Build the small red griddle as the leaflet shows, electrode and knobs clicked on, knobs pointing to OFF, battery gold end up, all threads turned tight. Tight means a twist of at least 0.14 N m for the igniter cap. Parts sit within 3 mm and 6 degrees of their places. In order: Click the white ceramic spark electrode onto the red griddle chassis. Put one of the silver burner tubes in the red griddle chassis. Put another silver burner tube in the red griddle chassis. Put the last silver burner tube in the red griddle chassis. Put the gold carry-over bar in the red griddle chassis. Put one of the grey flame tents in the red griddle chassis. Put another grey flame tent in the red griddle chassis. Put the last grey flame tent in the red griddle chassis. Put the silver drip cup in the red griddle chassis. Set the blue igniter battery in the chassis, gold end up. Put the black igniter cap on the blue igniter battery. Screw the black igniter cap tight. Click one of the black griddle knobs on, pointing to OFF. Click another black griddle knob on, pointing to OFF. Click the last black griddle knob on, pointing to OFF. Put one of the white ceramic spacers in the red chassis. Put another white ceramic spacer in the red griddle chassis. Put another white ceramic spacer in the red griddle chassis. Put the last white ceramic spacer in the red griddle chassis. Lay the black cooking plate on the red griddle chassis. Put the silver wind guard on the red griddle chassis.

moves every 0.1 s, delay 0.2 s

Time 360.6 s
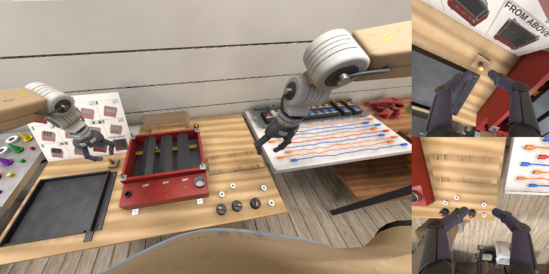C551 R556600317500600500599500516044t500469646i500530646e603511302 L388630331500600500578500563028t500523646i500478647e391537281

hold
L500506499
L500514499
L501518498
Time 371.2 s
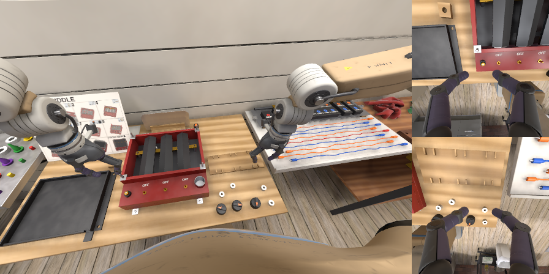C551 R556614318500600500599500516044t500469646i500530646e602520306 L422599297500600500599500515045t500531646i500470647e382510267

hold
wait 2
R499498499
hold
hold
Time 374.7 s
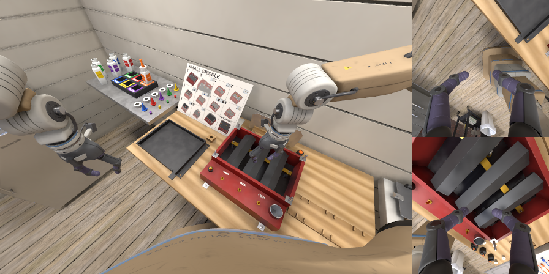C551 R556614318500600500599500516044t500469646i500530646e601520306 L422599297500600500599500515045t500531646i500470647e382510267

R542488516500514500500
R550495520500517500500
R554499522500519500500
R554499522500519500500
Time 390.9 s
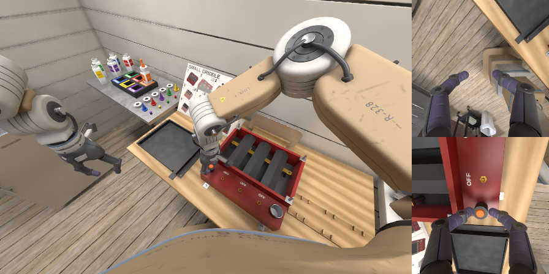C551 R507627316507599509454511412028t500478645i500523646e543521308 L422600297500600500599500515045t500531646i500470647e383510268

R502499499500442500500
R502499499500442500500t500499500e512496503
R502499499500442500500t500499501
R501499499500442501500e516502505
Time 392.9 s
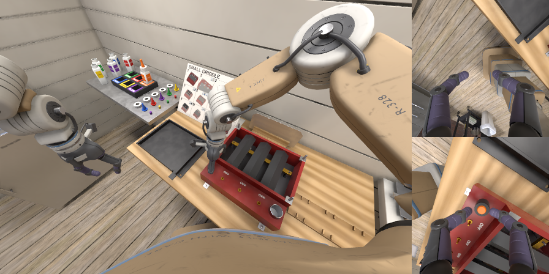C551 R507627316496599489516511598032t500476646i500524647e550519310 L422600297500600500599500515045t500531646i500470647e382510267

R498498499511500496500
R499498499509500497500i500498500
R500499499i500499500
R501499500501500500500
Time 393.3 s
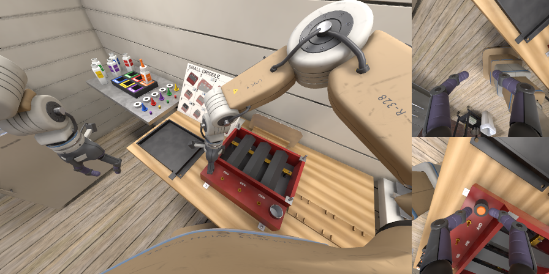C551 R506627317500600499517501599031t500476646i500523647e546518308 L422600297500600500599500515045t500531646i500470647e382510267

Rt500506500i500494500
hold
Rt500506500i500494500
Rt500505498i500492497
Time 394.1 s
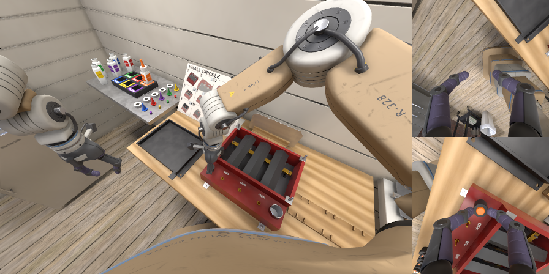C551 R506627317500600501517499599014t500485644i500516645e546517308 L422600297500600500599500515045t500531646i500470647e382510268

R501501497500542500500t500505499i500489497e508518507
R501501498500554500500i500488496
R502501498499557500500t500506498i500486495
R501502498500557500500
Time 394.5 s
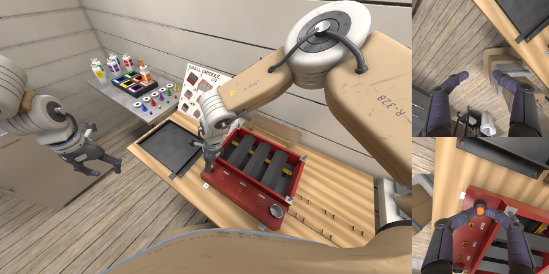C551 R506626317500600501560499580014t500486644i500516646e548522310 L422600297500600500599500515045t500531646i500470647e382510267

R501502498500557500500t500508497i500484494
R501502498500557501500i500483493
R501502498500558501500t500509496i500481492
R501502498500557500500e504512503
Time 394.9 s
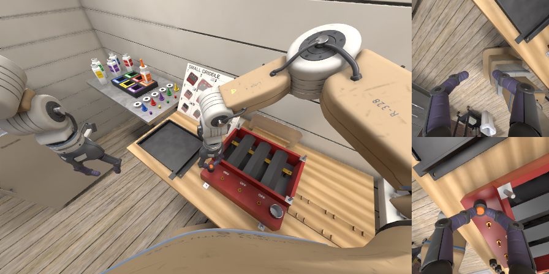C551 R506626317501600500597499522014t500486644i500516646e551527312 L422600297500600500599500515045t500531646i500470647e382510267

R500502498500558500500t500511495i500479491
R500501498500557500500
R500501498500557500500t500513494i500477489e502512502
R500501498500557501500
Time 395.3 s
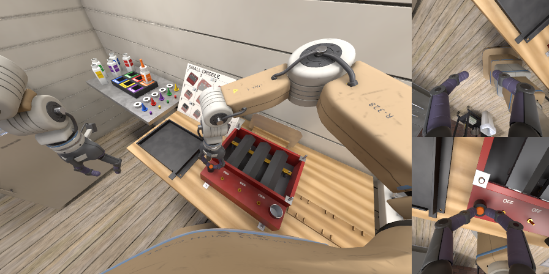C551 R506627317501600500579500438014t500486644i500516646e553532313 L422600297500600500599500515045t500531646i500470647e382510268

R500501498500558501500t500514494i500475488e502505501
R500501499500558501500t500515493i500474487e500501501
R500501499500557500500t500516492i500473486e498501500
R500501499500557500500t500517492i500472486e498501500
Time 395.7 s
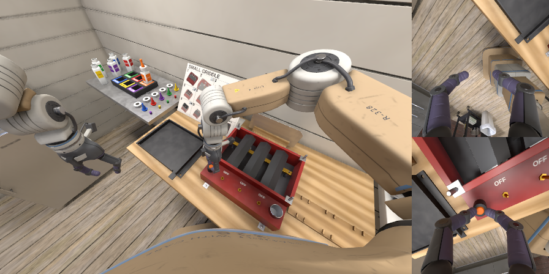C551 R506627317500600500511500401014t500485644i500516645e554534313 L422600297500600500599500515045t500531646i500470647e382510268

R500501499500557500500i500471485
R500501500500558500500e499501500 Le501500501
R501501500500555501500
R501501499500542500500e499500501
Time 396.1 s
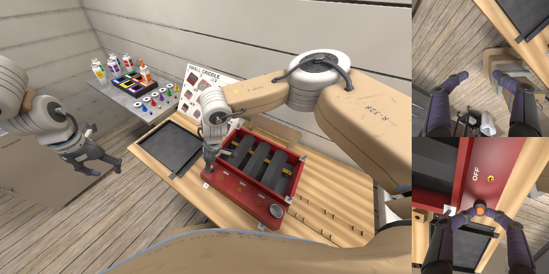C551 R506627317500600500445500416014t500485644i500516645e554534313 L422600297500600500599500515045t500531646i500470647e382510268

R501501500500529500500e498497501
R501501499500521500500
R501501499500520500500
R502501499500519500500
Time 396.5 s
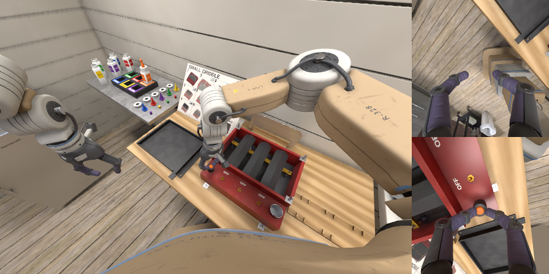C551 R506627317500600500410500457014t500485644i500516645e554533313 L422600297500600500599500515045t500531646i500470647e382510268

R502501499500521500500e500503501
R502501499500534501500e501500501
R502501499500547500500e500502500
R502501499500556500500e499500501
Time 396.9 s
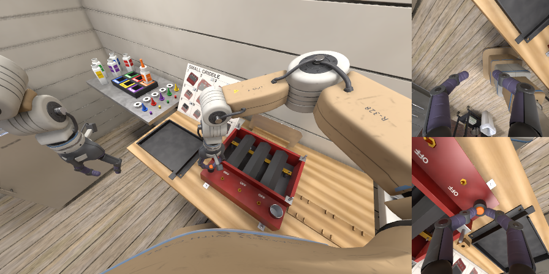C551 R506627317500600500401500484014t500485644i500516645e554534313 L422600297500600500599500515045t500531646i500470647e382510268

R502501499500556500500
R502501499500556500500e499500501
R502501499500549500500
R502501498500513500500t500511495i500479491
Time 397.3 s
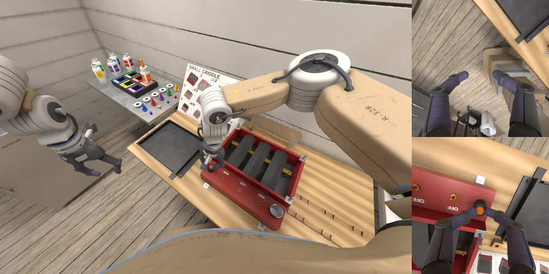C551 R506627317500600500423500564014t500485644i500516645e554534313 L422600297500600500599500515045t500531646i500470647e383510268

R502501498500472500500t500500499i500495498
R502501498500447500500t500492502i500506501e496489499
R502501498500441500500t500490502i500509501
R502501498500441500500t500489503i500510502
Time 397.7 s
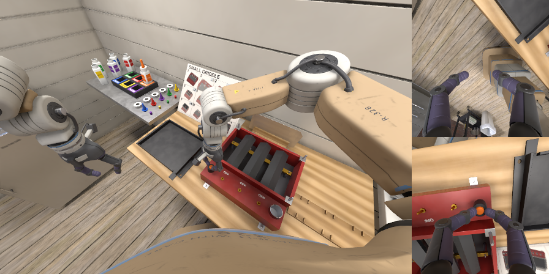C551 R506627317500600500419500559014t500485644i500515645e553532313 L422600297500600500599500515045t500531646i500470647e382510268

R503501499500441500500t500488503e493488497
R502500500500440500500t500492502i500502501
R502498500501442500500t500499500i500499500
R501498499500442500500t500503499
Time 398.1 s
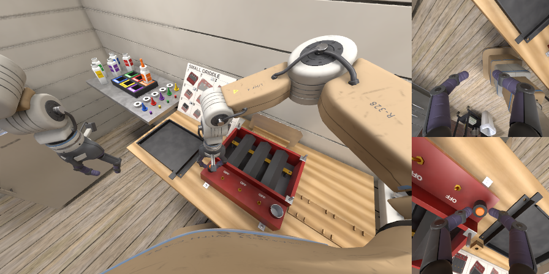C551 R506627317500600500404500470036t500473647i500525647e551526312 L422599297500600500599500515045t500531646i500470647e382510267

R501499498500441500500e492489496
R501499499500442500500
R501499499500442501500t500501500e497494498
R501499499500442500500e500500500
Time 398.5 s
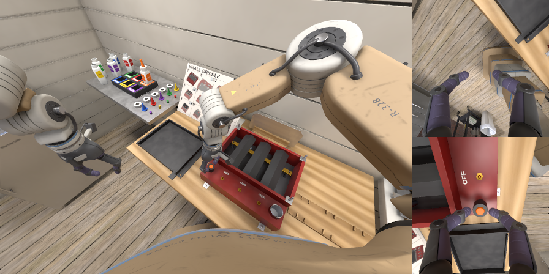C551 R506628317500600500456500410032t500475646i500524647e548522310 L422600297500600500599500515045t500531646i500470647e382510268

R502498499500442500500
R501498499500443500500e499501500
R501499499500443500500e501504501
R501499499500442500500
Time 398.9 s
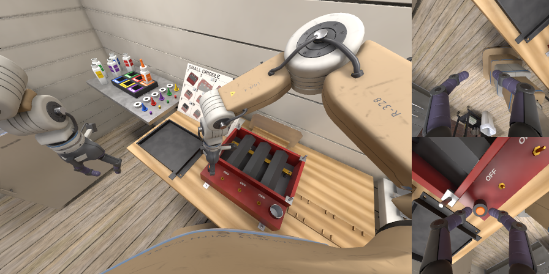C551 R506627317500600500525500403031t500476646i500524647e548521310 L422600297500600500599500515045t500531646i500470647e382510267

R502499499500444500500e499502500
R501498499500457500500
R501499499500470500500
R501499499500479500500
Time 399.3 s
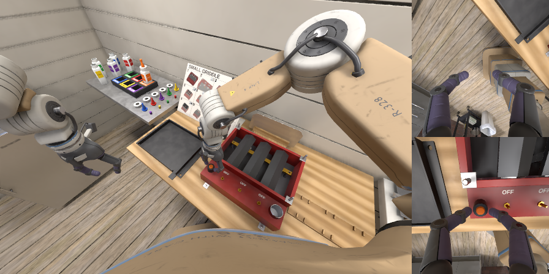C551 R506627317501600500589499454031t500476646i500524647e548522310 L422600297500600500599500515045t500531646i500470647e382510267

R501499499500480501500e501503501
R502499499500481501500
R502499499500479500500e501503501
R501499499500466500500e499502500
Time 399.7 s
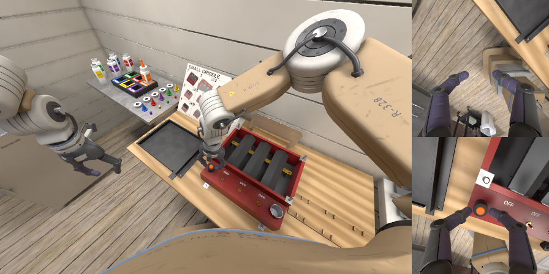C551 R506628317500600500598500478031t500476646i500524647e548522310 L422600297500600500599500515045t500531646i500470647e383510268

R501499498500452500500e499501500
R501499499500444500500e499501500
R501498499500442500500e499501500
R501499499500442500500e500501500
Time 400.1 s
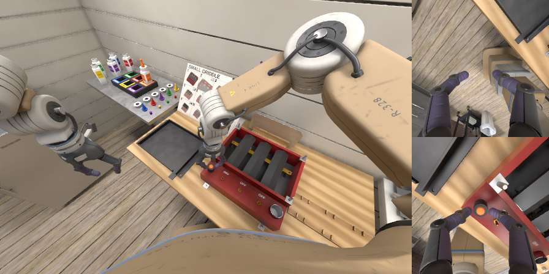C551 R506628317500600500595500530031t500476646i500524647e548522310 L422600297500600500599500515045t500531646i500470647e382510267

R501499499500442501500
R502499499500442501500
R502498499500446500500
R501498499500466500500
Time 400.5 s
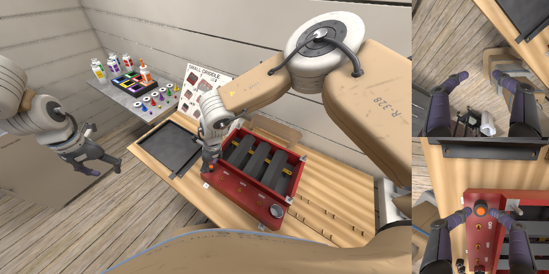C551 R506627317500600500533500594031t500476646i500524647e547520309 L422599297500600500599500515045t500531646i500470647e382510267

R501499499500486500500
hold
hold
Rt500505500i500494500
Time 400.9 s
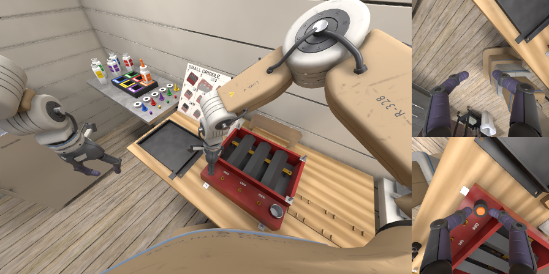C551 R506627317500600500503500600031t500476646i500524647e546518308 L422600297500600500599500515045t500531646i500470647e383510267

hold
Rt500505500
Rt500504499i500493498
Rt500512495i500481492
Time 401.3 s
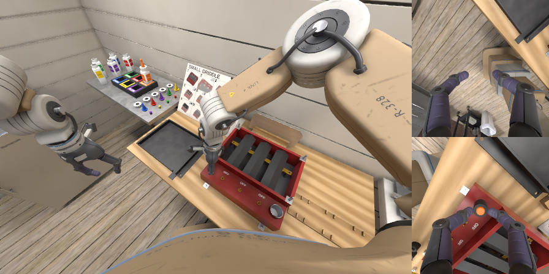C551 R506627317500600500503500600025t500479646i500521647e545518308 L422600297500600500599500515045t500531646i500470647e382510267

Rt500520491i500469485
R501499499500504500500
R501500498500522500500t500512495i500478490
R501501498500543500500t500513495i500477490
R501501498500554500500t500513494i500476489
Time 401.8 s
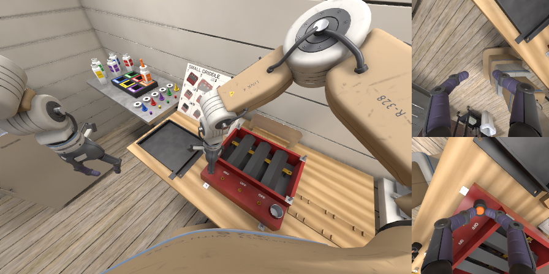C551 R506627317500600500515499599014t500485644i500516645e546518309 L422600297500600500599500515045t500531646i500470647e382510267

R501501498500558500500t500514494i500475488
R501501498500558500500t500515493i500473487
R501501498500557501500
R501501498500558501500t500517492i500471485
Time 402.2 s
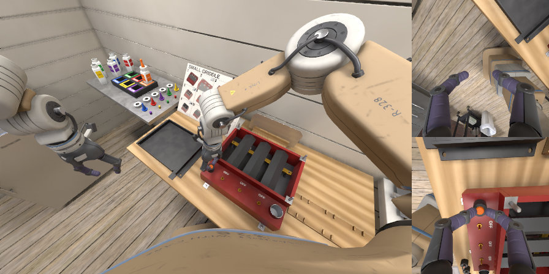C551 R506627317501600500579499561014t500485644i500516645e549523311 L422600297500600500599500515045t500531646i500470647e382510267

R500501498500558500500
R500501498500557500500
R500501498500557500500
R500501498500557500500
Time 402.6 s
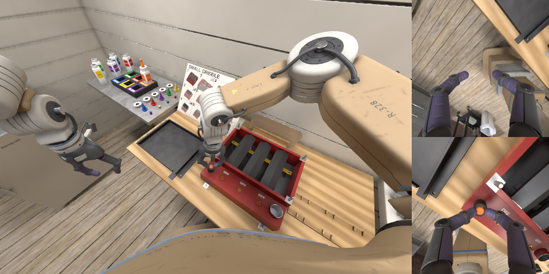C551 R506627317501600500599499485014t500485644i500516645e552529312 L422599297500600500599500515045t500531646i500470647e382510267

R500501498500558500500e502512502
R500501499500557501500
R500501499500558501500e502505501
R500501499500558500500
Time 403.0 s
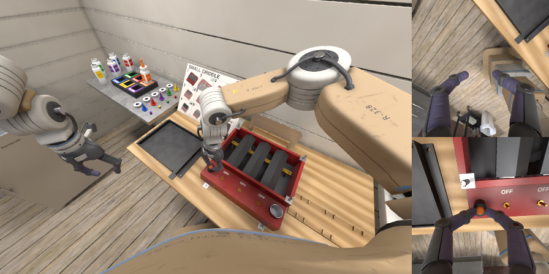C551 R506627317500600500558500419014t500485644i500516645e554534313 L422600297500600500599500515045t500531646i500470647e382510268

R500501499500558500500e498500501
R500501499500559500500
R501501499500559500500e499499501
R501501499500558500500
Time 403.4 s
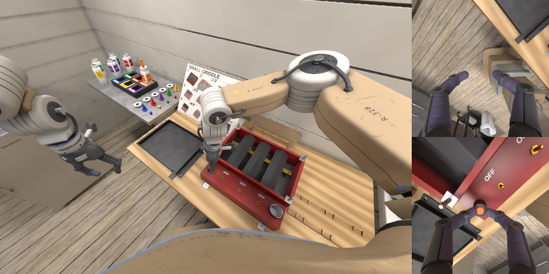C551 R506628317500600500472500404014t500485644i500516645e554534313 L422600297500600500599500515045t500531646i500470647e382510268

R501501499500557500500e499500500
R501501499500558500500
R501501499500559500500e498499500
R502501499500558500500
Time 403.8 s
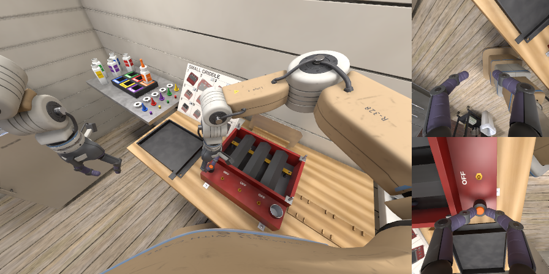C551 R506628317500600500412500453014t500485644i500516645e554534313 L422600297500600500599500515045t500531646i500470647e382510268

R502501499500557500500e499499501
R502501499500557500500
R502501499500558500500e499500500
R502501498500557500500
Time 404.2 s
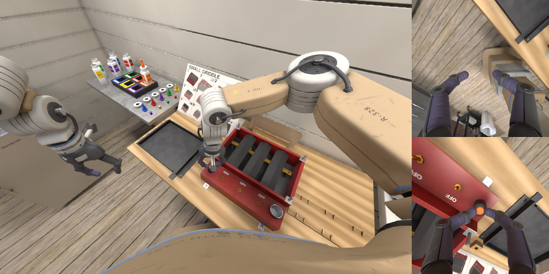C551 R506628317500600500402500521014t500485644i500516645e554534313 L422600297500600500599500515045t500531646i500470647e383510268

R502501498500550500500t500517492i500472486
R502501498500514500500t500511495i500479491e499502500
R502500498500472500500t500499500i500495498
R502500498500448500500t500492502i500506501
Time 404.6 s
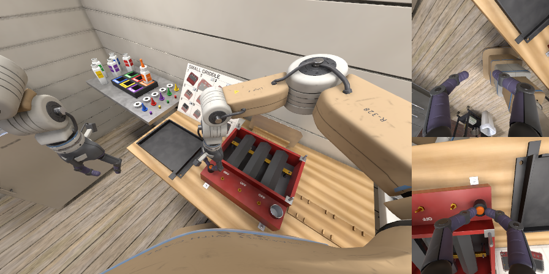C551 R506628317500600500429500571014t500485644i500516645e554535313 L422600297500600500599500515045t500531646i500470647e382510267

R502501498500443500500t500490502i500508501
R502501498500441500500t500489503i500510502e494487498
R503501500500442500500t500489503i500506501
R502499500500442500500t500493501i500502500
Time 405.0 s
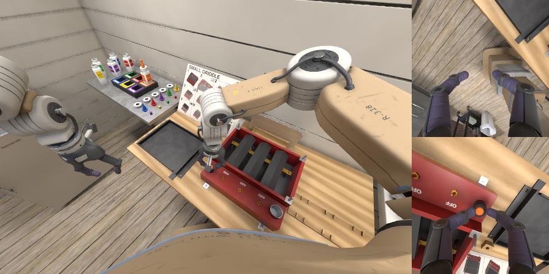C551 R506628317500600500400500493031t500476646i500523646e553531313 L422600297500600500599500515045t500531646i500470647e383510268

R501498499500441500500t500500499
R501498499500442500500t500503499i500499500
R501499499500442500500e493488496
R501499499500443500500
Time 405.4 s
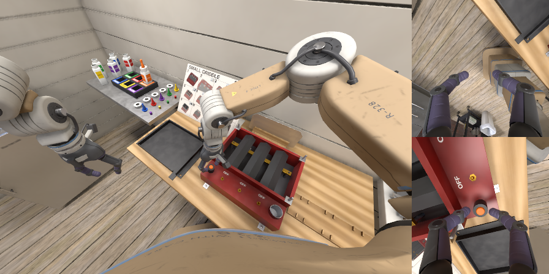C551 R506628317500600500430500429034t500474646i500524646e550526312 L422600297500600500599500515045t500531646i500470647e382510268

R501498499500442500500
R501498499500442501500e496496498
R501499499500442501500e499502500
R502499499500443500500e501504501
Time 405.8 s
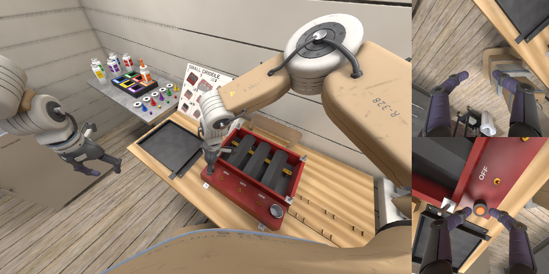C551 R506628317500600500514500401031t500475646i500524646e548522310 L422600297500600500599500515045t500531646i500470647e383510268

R502499499500443500500
R501499499500443500500e499501500
R501499499500443500500e499501500
R501499499500443500500e501503501
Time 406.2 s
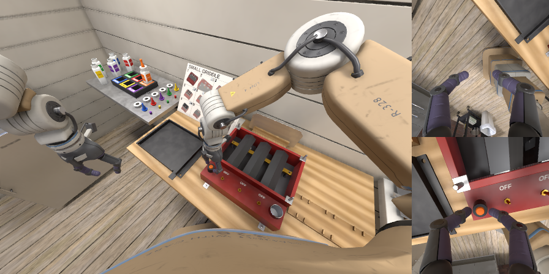C551 R506628317500600500581500441031t500475646i500524646e548522310 L422600297500600500599500515045t500531646i500470647e382510267

R501499499500441500500e499502500
R501499499500443500500
R501498499500442500500e500500500
R501498498500442501500
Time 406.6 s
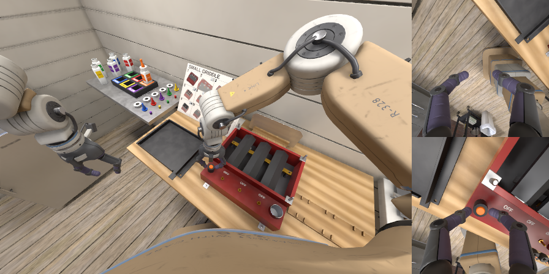C551 R506628317501600500598499519031t500475646i500524646e547522310 L422599297500600500599500515045t500531646i500470647e382510267

R502499499500442501500e502502501
R502499499500442500500e501503501
R501499499500442500500
R501499499500442500500
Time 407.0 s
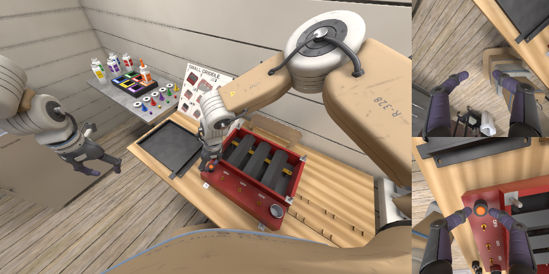C551 R506628317500600500562500579031t500475646i500524646e548522310 L422599297500600500599500515045t500531646i500470647e382510267

R501499499500445500500
R501499499500465500500
hold
hold
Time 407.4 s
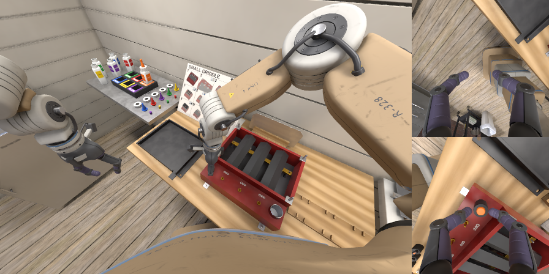C551 R506628317500600500497500600031t500475646i500524646e546519309 L422600297500600500599500515045t500531646i500470647e382510267

hold
Rt500505500i500495500
hold
Ri500495500
Rt500503499i500494498
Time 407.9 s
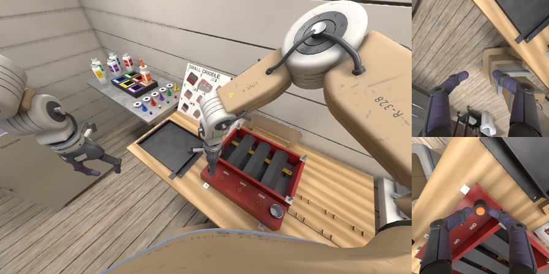C551 R506628317500600500495500600027t500478646i500522647e545519308 L422600297500600500599500515045t500531646i500470647e382510267

Rt500511496i500482493
Rt500520491i500471486
R501499499500511500500t500514494i500478491
R502500497500532500500t500507498i500485495
R502500497500548500500t500508497i500484494
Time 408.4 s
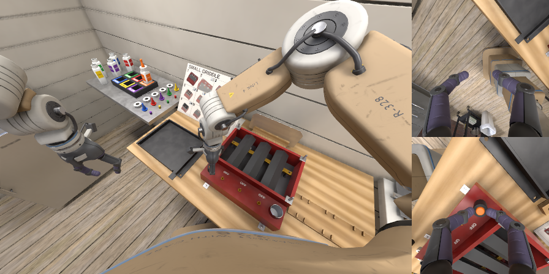C551 R506627317500600500496500600014t500485644i500516645e546519309 L422600297500600500599500515045t500531646i500470647e382510267

R502500498500555500500t500509497i500483493
R501501498500555500500i500481492
R501501497500556501500t500510496i500480492
R501501497500557501500t500511495i500479491
